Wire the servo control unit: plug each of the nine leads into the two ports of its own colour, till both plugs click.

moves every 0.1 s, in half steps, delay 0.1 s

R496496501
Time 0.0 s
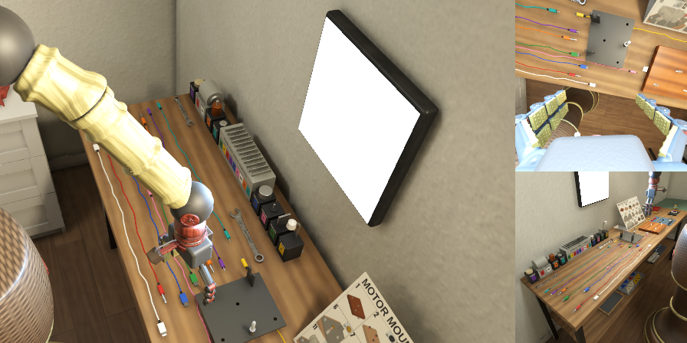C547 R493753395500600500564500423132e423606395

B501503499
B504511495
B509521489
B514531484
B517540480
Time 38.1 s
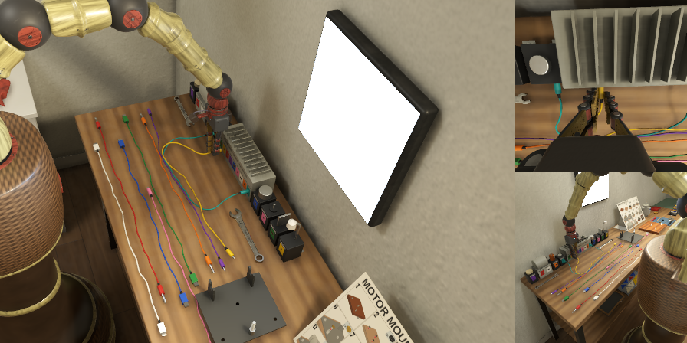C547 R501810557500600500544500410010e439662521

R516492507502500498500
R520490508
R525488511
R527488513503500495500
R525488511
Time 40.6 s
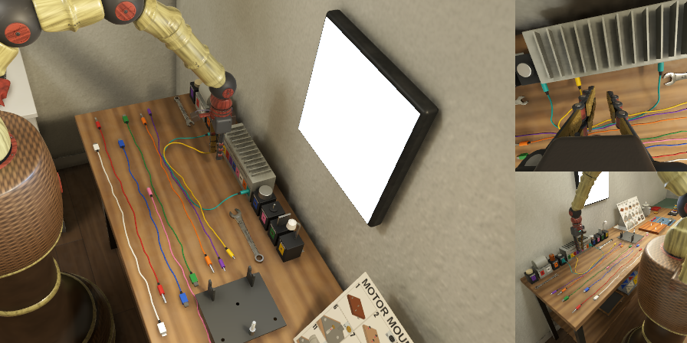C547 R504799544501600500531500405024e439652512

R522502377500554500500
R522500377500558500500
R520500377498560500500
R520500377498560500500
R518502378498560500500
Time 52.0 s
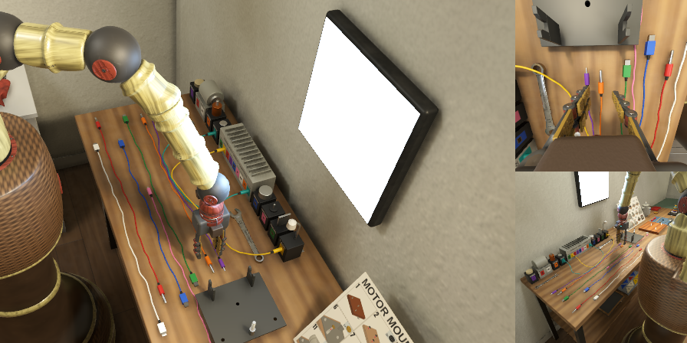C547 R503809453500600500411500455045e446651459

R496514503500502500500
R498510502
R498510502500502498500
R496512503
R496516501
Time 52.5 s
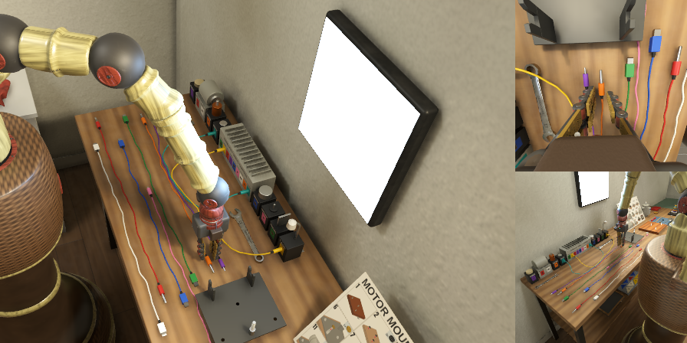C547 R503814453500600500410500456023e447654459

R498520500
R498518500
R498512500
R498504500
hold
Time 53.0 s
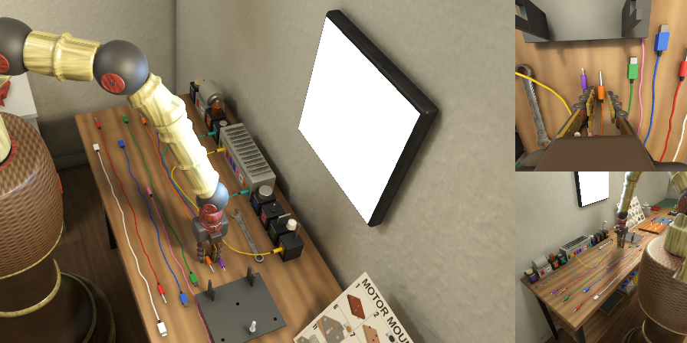C547 R503818453500600500410500456023e449658459

R498504500500500500490
R498504500500500500490
R498504500500500500490
hold
hold
R496502501500500500490
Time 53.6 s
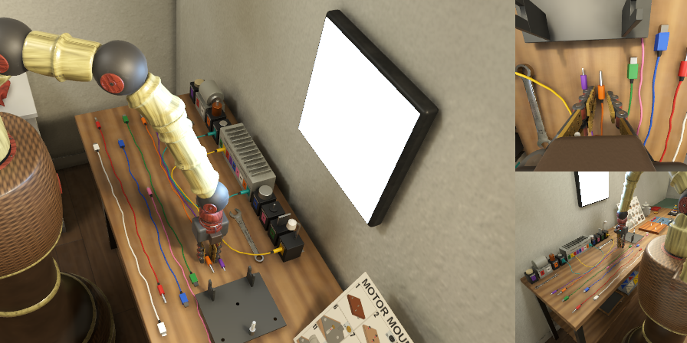C547 R503818453500600500410500456022e449659459

R494502501500500500483
hold
hold
hold
hold
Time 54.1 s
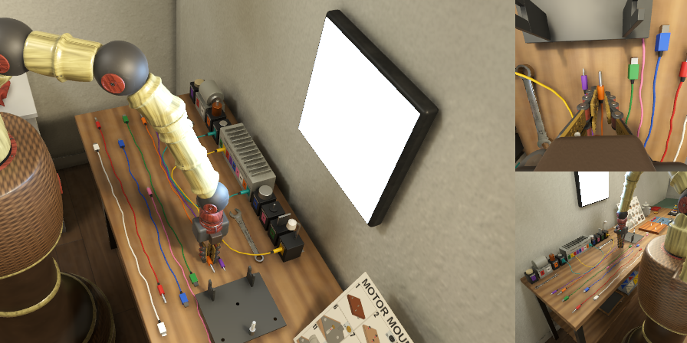C547 R503818453500600500410500456012e449659459

hold
R494480501
R495456505500494500500
R501426524500474498500
R498414547500452500500
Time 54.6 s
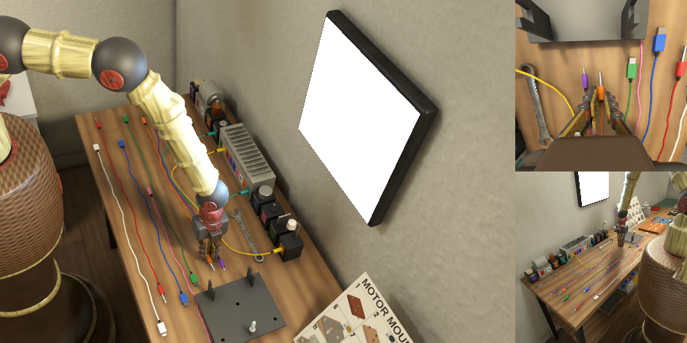C547 R503816453500600500410500456012e448655460

R499426572500438502500
R500452590500430502500
R501474596500428502500
R503484595500428500500
R505488593500428500500
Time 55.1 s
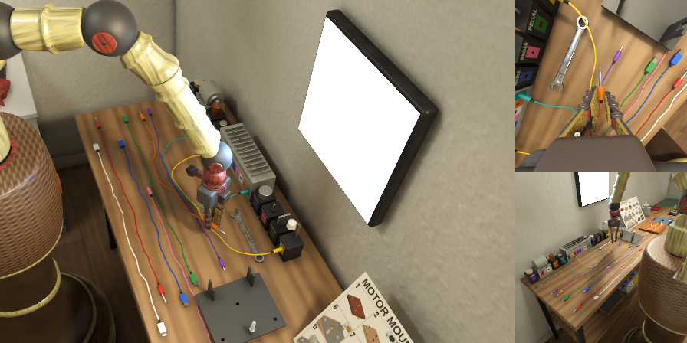C547 R503799473500600500450500413012e443643472

R507490593502428500500
R509496594502428500500
R514502595502430500500
R517514594500438500500
R518526586502448500500
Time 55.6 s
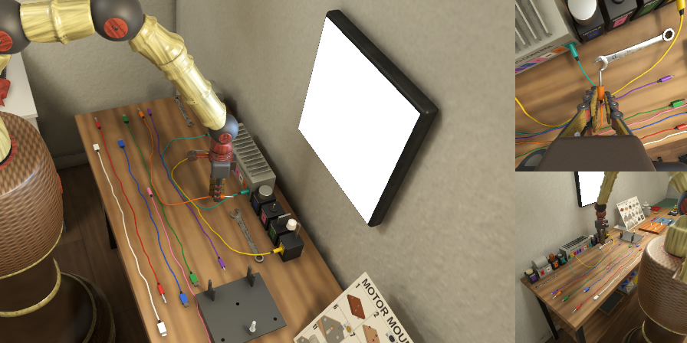C547 R506798499500600500516500401012e443645488

R512540559502466500500
R513544532502484498500
R513534516502494498500
R514520507
R509506504
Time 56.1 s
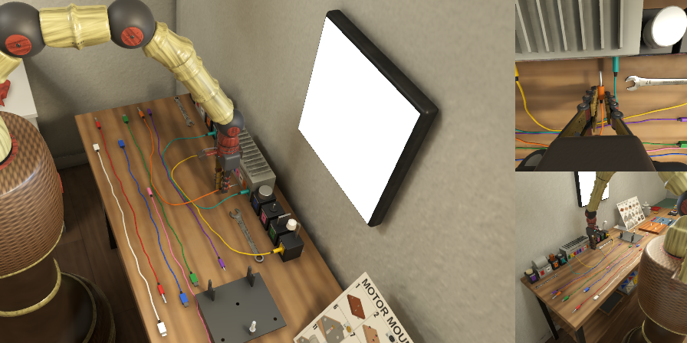C547 R511809514500600500543500410012e447657497

R505500503
hold
hold
hold
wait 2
R499496496
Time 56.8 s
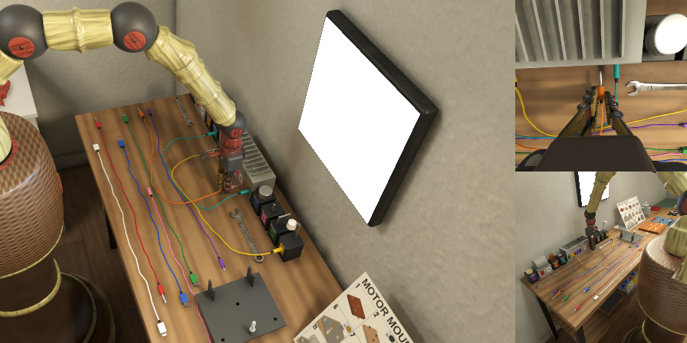C547 R513810515500600500543500410012e448659497

hold
hold
R498498498
hold
R500496500
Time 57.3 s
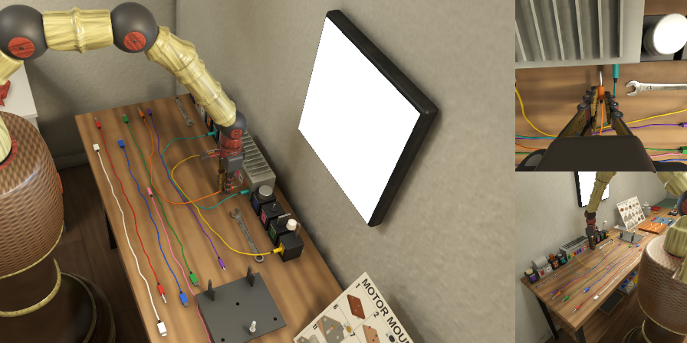C547 R513810514500600500543500410012e448659497

R507496505500498500500
R514498507
R514498507500498500500
R511496506
R507496503
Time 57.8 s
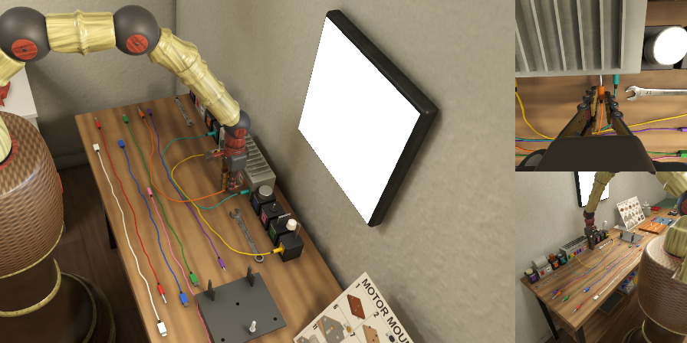C547 R516810516500600500544500410012e449661497

R502496502
R502496502
hold
hold
hold
R507496505
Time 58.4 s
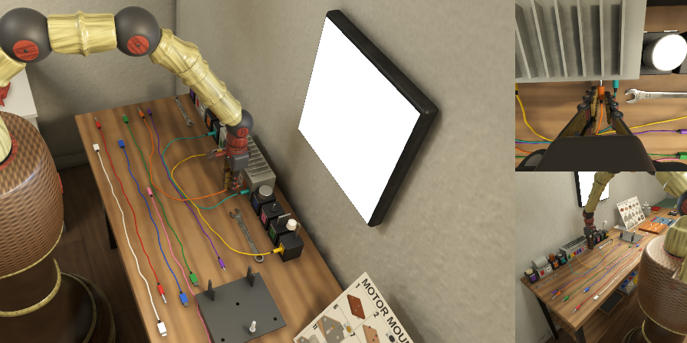C547 R517810516500600500544500410012e449662498

R519496510
R523496512
R523496512
R520494510502500498500
R525490513
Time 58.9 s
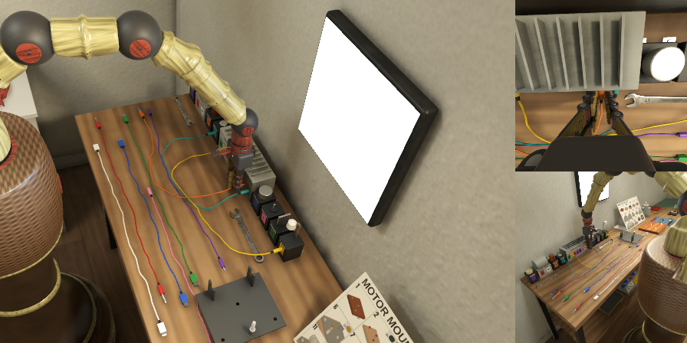C547 R520810518499600499544500410012e451665499

R532490516503500493500
R534488517
R530488514
hold
Re504494501
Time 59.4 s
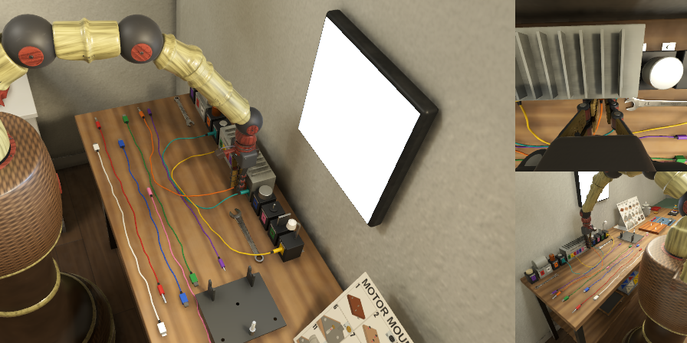C547 R523810519498600499545500410012e452668499

hold
hold
R507492505503500493510
R498496500503500495504
R496496499
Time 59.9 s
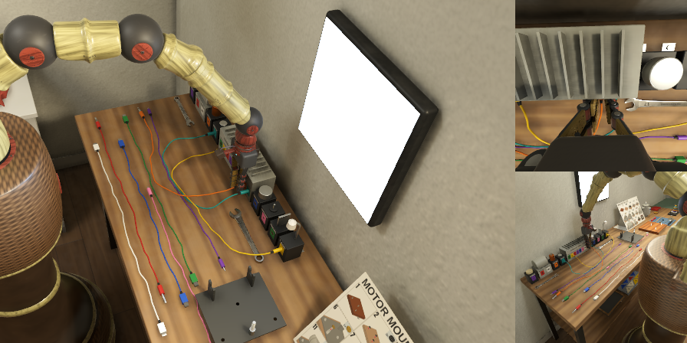C547 R523810519499600499545500411012e452667499

hold
hold
hold
hold
hold
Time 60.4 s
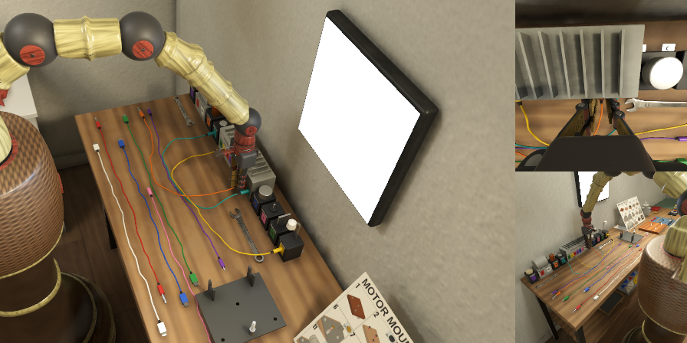C547 R523810519500600500545500411016e452665499

R498496498
hold
R498494498
R493476497
R484456501498500500530
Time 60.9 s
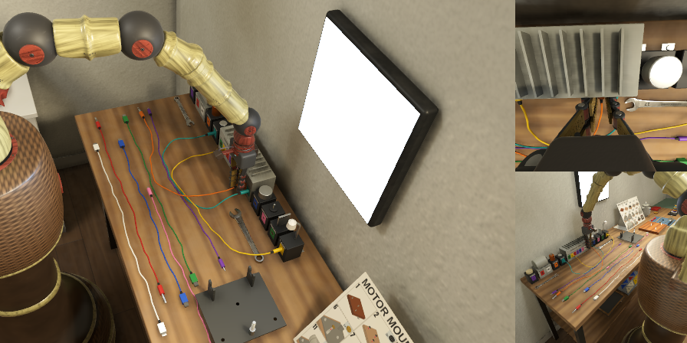C547 R523810519500600501545500411016e451665499

R458446525498490500500
R427452552500478500500
R411468574500468500500
R403488585500458500500
R402502590500450502500
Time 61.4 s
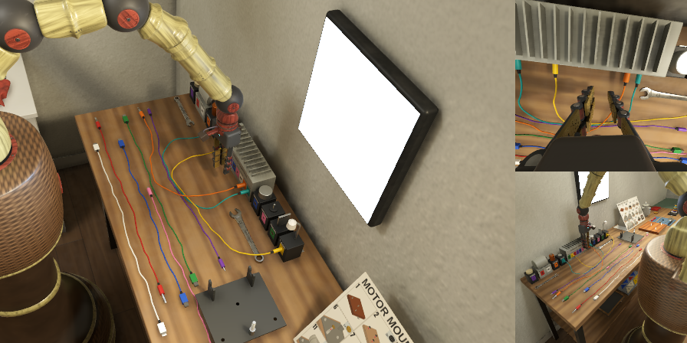C547 R506799531501600500561500420032e443651504

R404502589500446502500
R404500589500444502500
R402500588500442502500
R404500587500440500500
R404500587502438500500
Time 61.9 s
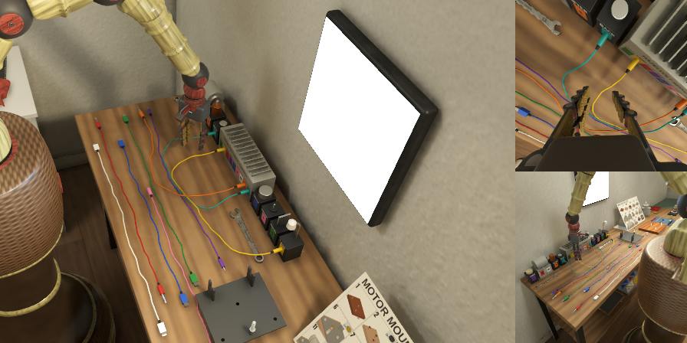C547 R480800556500600499592499462046e430646521

R404500587502440502500
R404498587500442502500
R406498587500444502500
R406500587502446502500
R407504585502452502500
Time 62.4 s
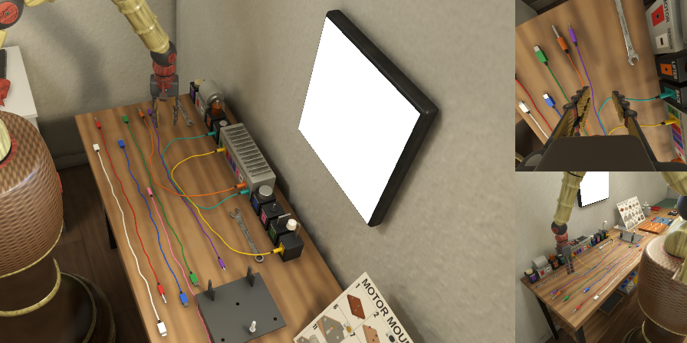C547 R454801581501600499599499517046e415644537

R412506579500458502500
R426510566500468502500
R443514553502478502500
R460516535
R476512521502498502500
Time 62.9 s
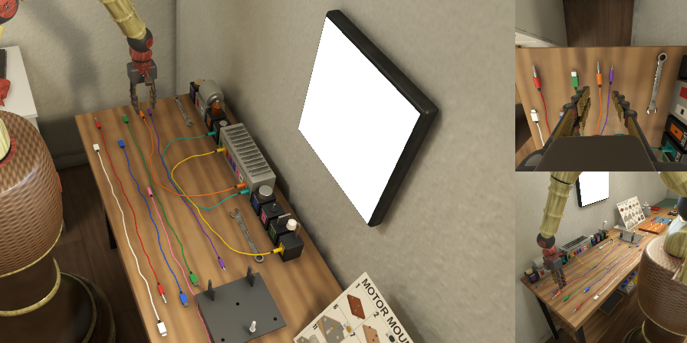C547 R434805600501600499588500547046e402648549

R489506508
hold
hold
R499496496
hold
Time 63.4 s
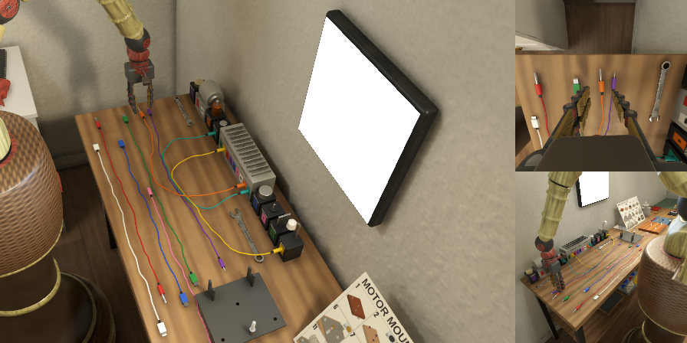C547 R432807603500600500588500547046e400650551

hold
R500506498500498500474
R499514496
R501516496
R502514498502498500500
R499514494
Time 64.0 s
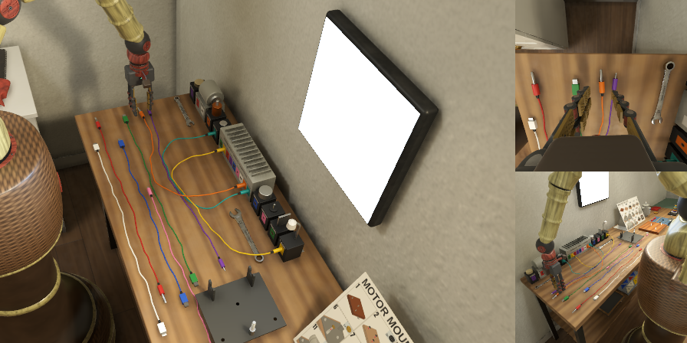C547 R432810602500600500588500548041e401652552

R499512494500498500500
R499510496
R499510496
R499516496
R500522498
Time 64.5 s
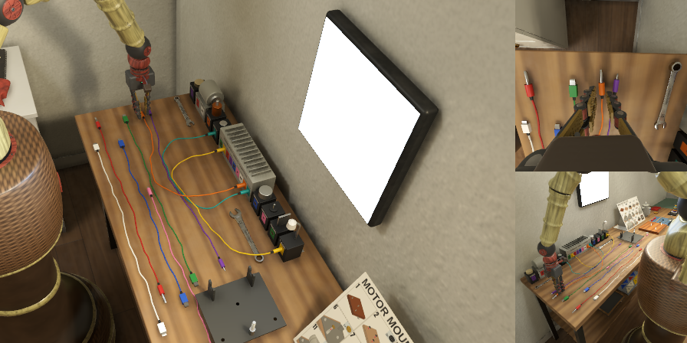C547 R432814602500600500587500549020e402656553

R500520498
R500510498
R499504496
R499502496500500500480
hold
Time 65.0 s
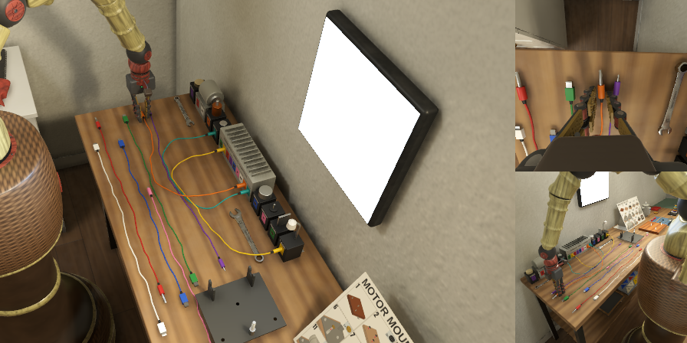C547 R432818602500600500587500549020e403659554

R502502498
hold
hold
R497502495
hold
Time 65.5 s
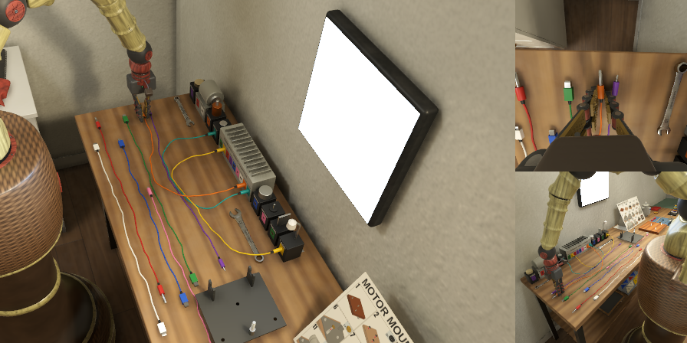C547 R433818602500600500587500549013e403660554

hold
hold
R497480495500500500500
R499456494500506500500
R515432493500530500500
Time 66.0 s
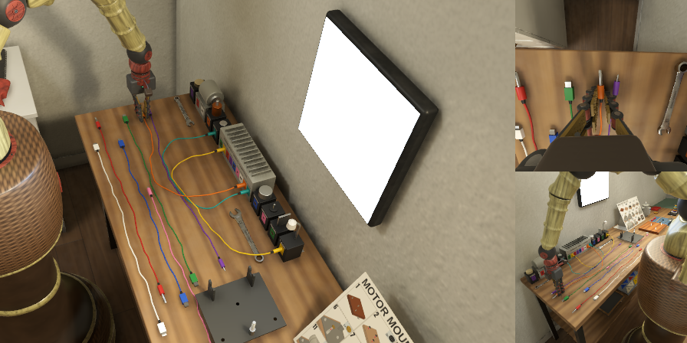C547 R432818602500600500587500549012e403659554

R529426484500554500500
R548438478500566500500
R560460475500572500500
R564478474500574500500
R562486475500572500500
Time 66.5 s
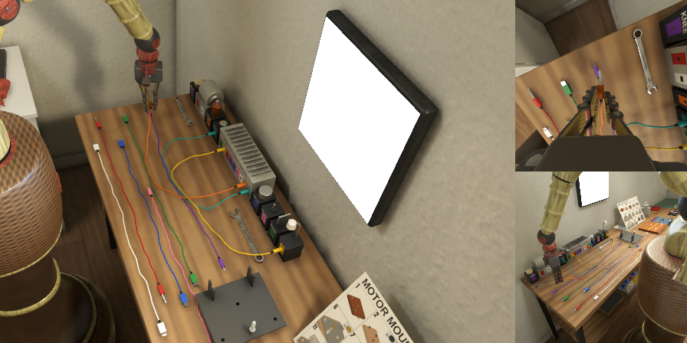C547 R442802598500600500600500502012e406648547

R560490473500572500500
R559490471500572500500
R563490471500572500500
R566492472500572498500
R566502474500566498500
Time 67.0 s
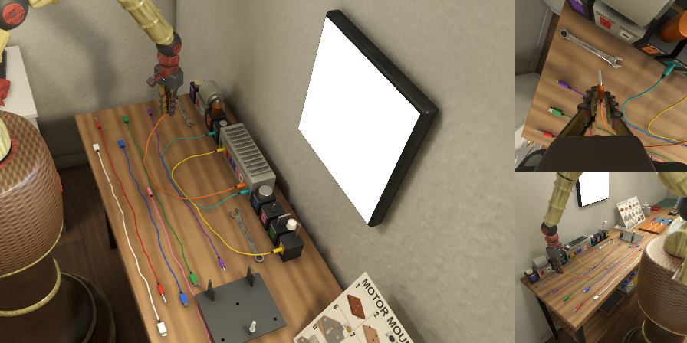C547 R460800591499600500578501438012e415649541

R563514477500556500500
R550532484500538500500
R535542493500520498500
R522536498500508498500
R515520503
